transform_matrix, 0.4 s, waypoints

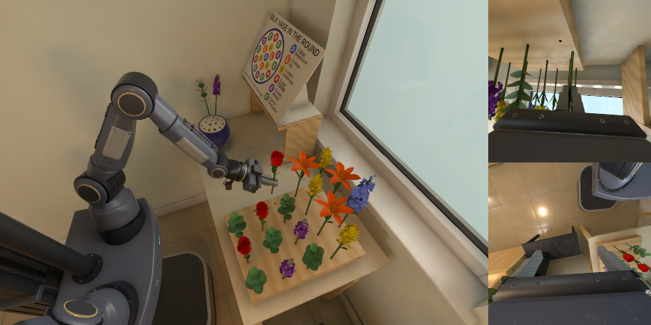R 283 -377 408, 0 0 -100, 0 100 0, 110. L 621 147 108, 84 -15 -53, 18 98 0, 5. Base. Camera 458 -298 806, 8 63 -77, 98 -20 -6
right matrix: -1.000 0.000 -0.002 0.283 0.000 1.000 0.001 -0.377 0.002 0.001 -1.000 0.408; gripper: 0.110
left matrix: -0.519 0.181 0.835 0.621 0.097 0.984 -0.153 0.147 -0.849 0.002 -0.528 0.108; gripper: 0.005
base: 0.000 0.000 0.000

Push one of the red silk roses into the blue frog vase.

right matrix: -1.000 0.000 -0.002 0.283 0.000 1.000 -0.001 -0.377 0.002 -0.001 -1.000 0.409
left matrix: -0.698 -0.033 0.715 0.597 -0.003 0.999 0.043 0.306 -0.716 0.028 -0.698 0.134; gripper: 0.000
base: 0.000 0.000 -0.001
